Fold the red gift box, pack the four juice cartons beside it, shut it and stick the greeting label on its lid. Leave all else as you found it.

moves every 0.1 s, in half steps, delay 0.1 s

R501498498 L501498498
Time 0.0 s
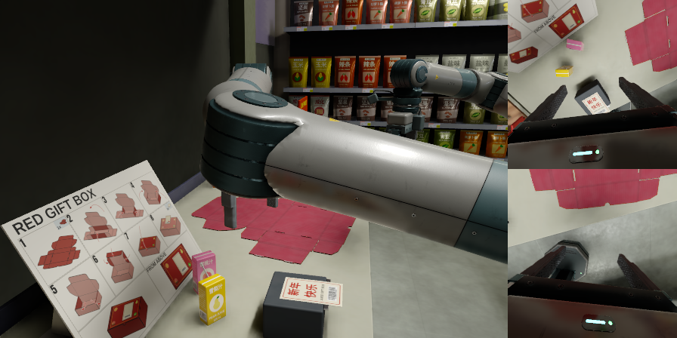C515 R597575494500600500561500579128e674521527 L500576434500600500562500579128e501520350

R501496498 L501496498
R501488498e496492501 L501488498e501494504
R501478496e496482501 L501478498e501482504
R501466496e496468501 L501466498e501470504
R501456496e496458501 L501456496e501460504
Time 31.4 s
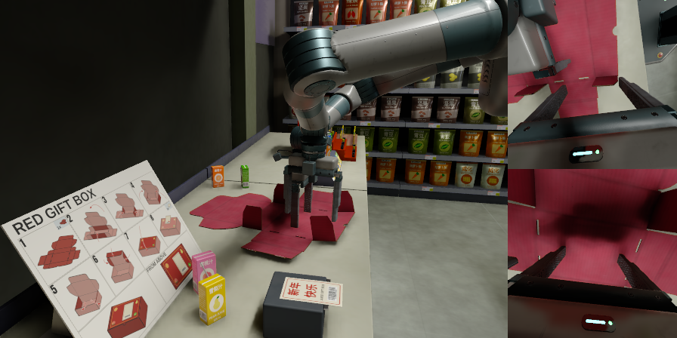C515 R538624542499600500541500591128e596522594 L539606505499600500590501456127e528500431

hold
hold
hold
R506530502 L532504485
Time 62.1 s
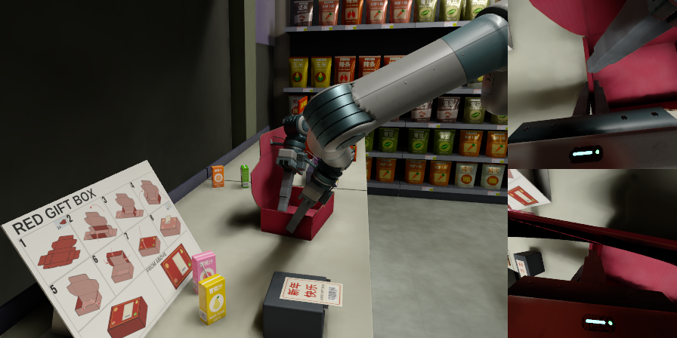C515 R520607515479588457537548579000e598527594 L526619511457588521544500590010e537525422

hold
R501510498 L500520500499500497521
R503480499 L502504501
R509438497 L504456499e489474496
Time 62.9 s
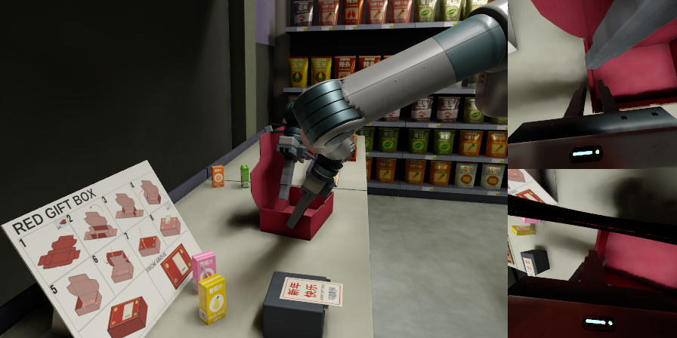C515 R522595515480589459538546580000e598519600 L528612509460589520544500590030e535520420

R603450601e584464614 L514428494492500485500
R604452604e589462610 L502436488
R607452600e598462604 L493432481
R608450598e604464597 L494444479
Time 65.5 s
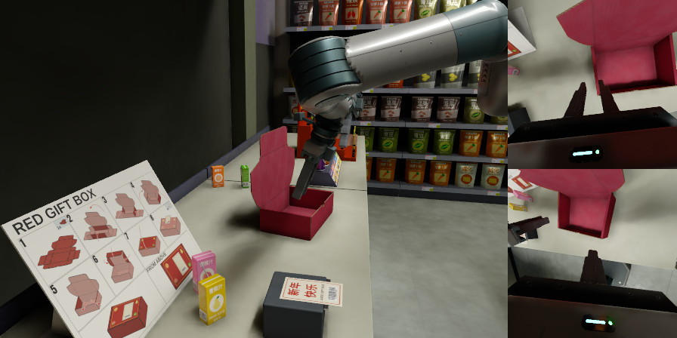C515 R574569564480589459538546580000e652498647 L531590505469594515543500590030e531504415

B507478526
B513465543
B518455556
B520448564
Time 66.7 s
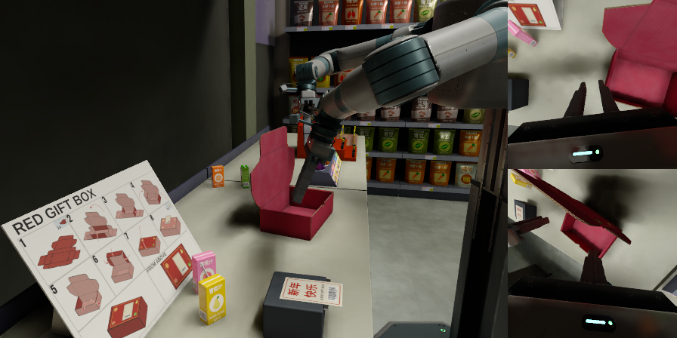C515 R545569569498589454503546589000e584498674 L528590497466594501504500600030e564504414

hold
hold
hold
R501498509503504497500 L495502494496504499500
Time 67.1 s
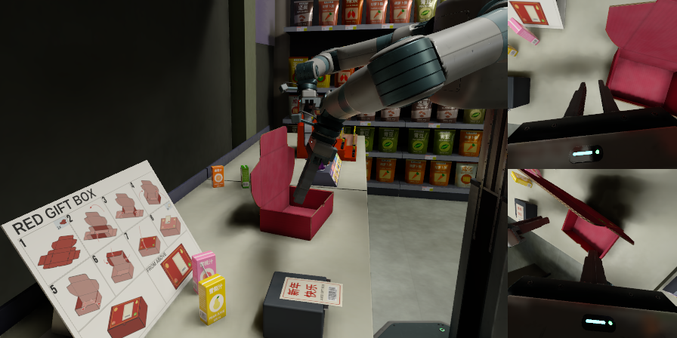C515 R545568567498589455503546589000e584498674 L529590495466594502504500600030e564504414

R519492533517520484500 L478512449476526495500
R532482560535540469540 L456522398455550488534
R506472588543560463540 L437528359438568485500e487444500
R464466602544574468540 L429528344433576481500e482444511
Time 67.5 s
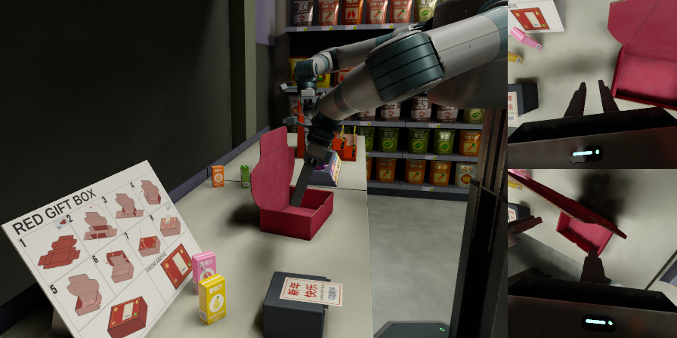C515 R547568572501592461515538591009e583496674 L526592490468595495516510598032e564501413

R421464607539578476526 L425524345429578480500e480450517
R394468605532578485500 L426516349429580480500e478458524
R379476600531576493500 L423506357429580480500
R373490599534572500500 L424498361429580480500e489488515
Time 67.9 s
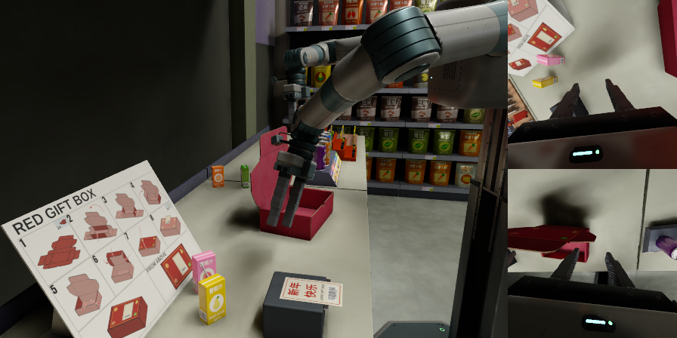C515 R537562589504598482557512581065e580488673 L513597464471591472558540571064e561492415

R374514595541568509500 L425492370429580478500e498514506
R377540594550564514500 L429492377428580475500e508530494
R385568586559554520500 L434494389428580475500e508538496
R396590579564546524500 L437494405429578474500e506544500
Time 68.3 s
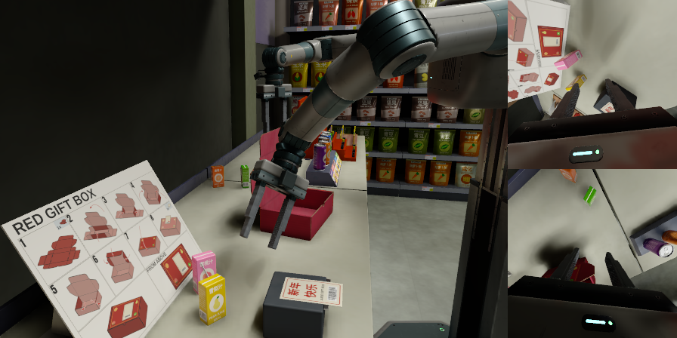C515 R516564605500600502585499553065e573486666 L501597442464580452585549518064e561492416

R408610572567536527500 L444500424427576471500e508546500
R417618566570530530500 L448502438428576469500e508550502
R425622560572526531500 L453506450426576469500e510554503
R431616554569522528500 L456506459430570470500e513550500
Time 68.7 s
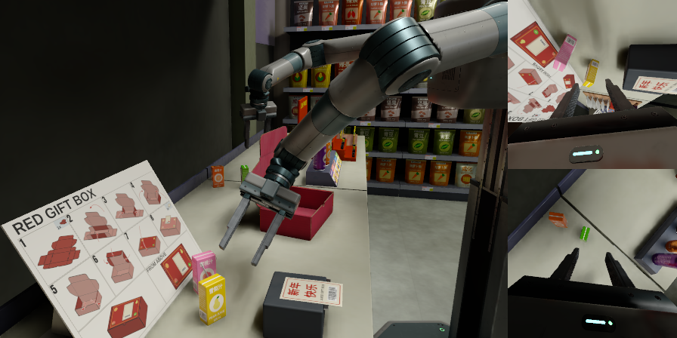C515 R499581618493592539595495529065e562492650 L490597428452565441587530461064e562498415

R453582536550516520500 L471504472450550478500e508534500
R476542518 Le504520501
hold
hold
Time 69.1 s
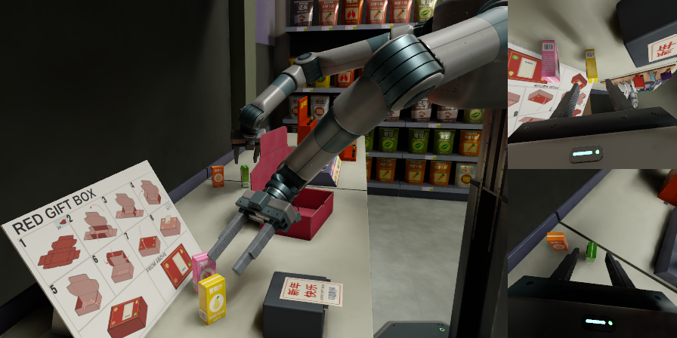C515 R490596625489574566599499517065e554505631 L484598422441554440572501431064e564504414

L503496503
hold
L500500500500500500500
R501500498
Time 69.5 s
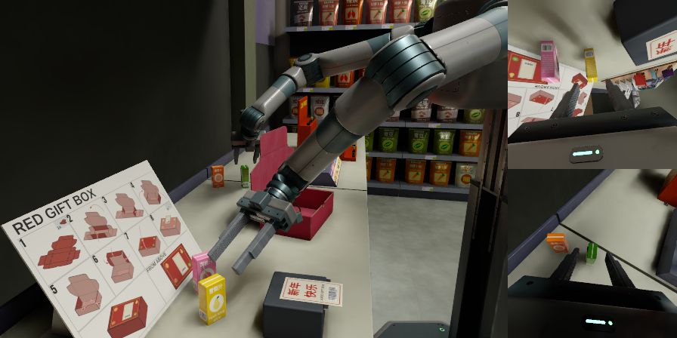C515 R490596626488573567598500518065e554505630 L484598422440553440571500430064e564504414

R501500496
R501500496
hold
hold
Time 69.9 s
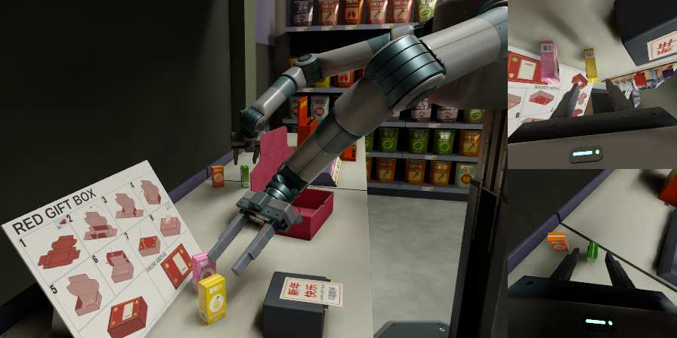C515 R490597625488573567598500518065e554506630 L484598422440553440571500430064e564504414

hold
R499526516499502502500 L492522493
R496554532499504502500 L484546485
R496576541500504500500 L476566476
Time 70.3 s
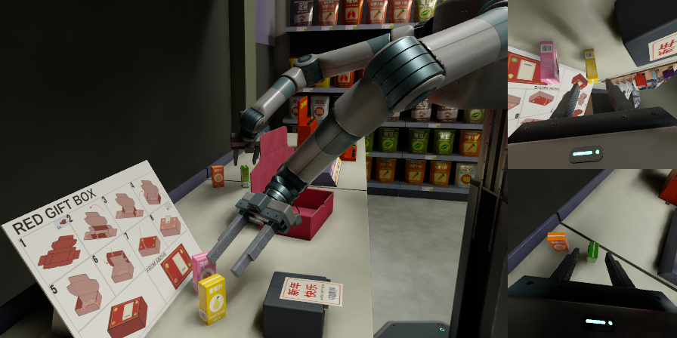C515 R490599626488573567599500517065e554506630 L483600421441553440571500430064e564505414

R497578537 L474568475500502500500
R498562527 L479554479
R501542517 L488536486
R503518511
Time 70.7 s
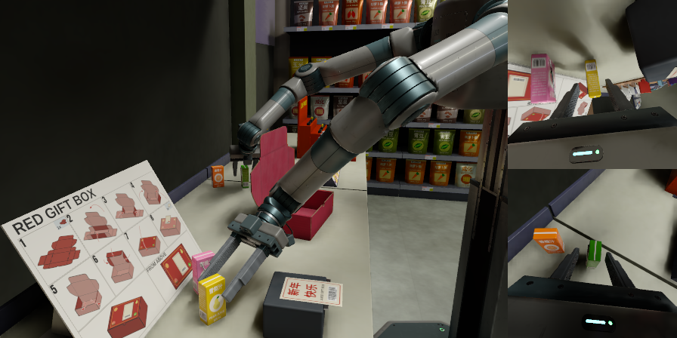C515 R488611632490573567599499516065e555514627 L479611417440553440571500430064e564513418

R505506506
R503500503 L502498501
L502498501
R502498501500500500460 L502498501500500500461
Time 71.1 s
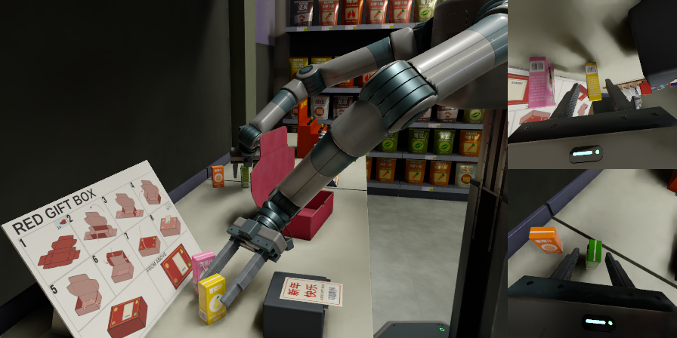C515 R489613632489573567599500516065e556516626 L478612417440553440571500429064e564514419

hold
hold
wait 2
R502498501499500502494 L502496501500500500494
R502490501 L502488501
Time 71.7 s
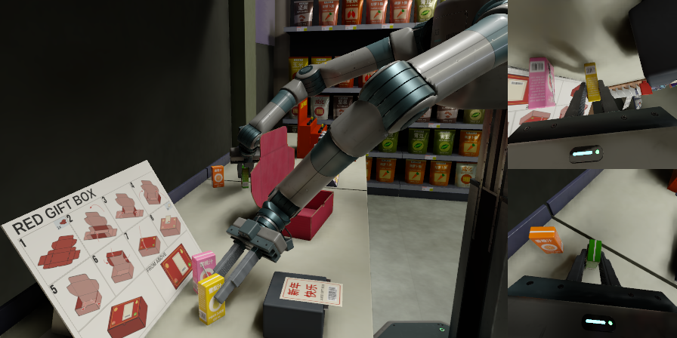C515 R489613632490573567599500516029e556516626 L478612417440553440571500429029e564514419

R502476501 L502476501
R502448501 L502448501
R504418501 L502418501e496446478
R504414501 L504414501
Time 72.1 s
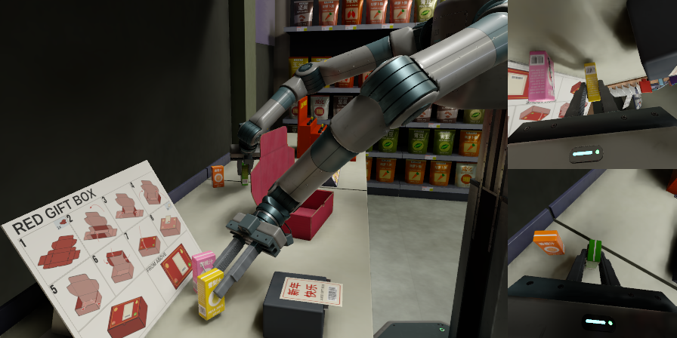C515 R488608632489573567599501516029e556514628 L478608417440553440571500429029e564512418

R504440501 L504438499
hold
hold
L500496500
